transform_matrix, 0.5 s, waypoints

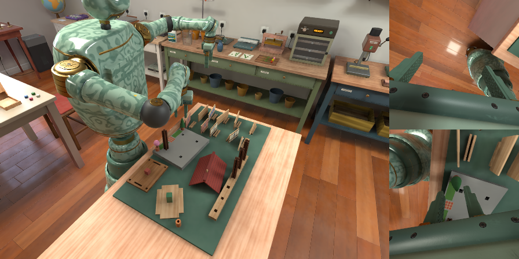R 347 10 117, 0 -1 -100, 98 18 0, 35. L 378 481 193, 0 0 -100, 0 -100 0, 110. Base. Camera 619 -767 710, -19 74 -64, 97 26 1
right matrix: -0.179 0.984 0.002 0.347 0.984 0.179 -0.006 0.010 -0.006 0.001 -1.000 0.117; gripper: 0.035
left matrix: 1.000 0.000 0.003 0.378 0.000 -1.000 0.000 0.481 0.003 0.000 -1.000 0.193; gripper: 0.110
base: 0.000 0.000 0.000

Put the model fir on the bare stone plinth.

right matrix: -0.175 0.985 -0.004 0.348 0.985 0.175 -0.003 0.011 -0.002 -0.005 -1.000 0.117; gripper: 0.000
left matrix: 1.000 0.000 -0.001 0.379 0.000 -1.000 -0.001 0.481 -0.001 0.001 -1.000 0.193
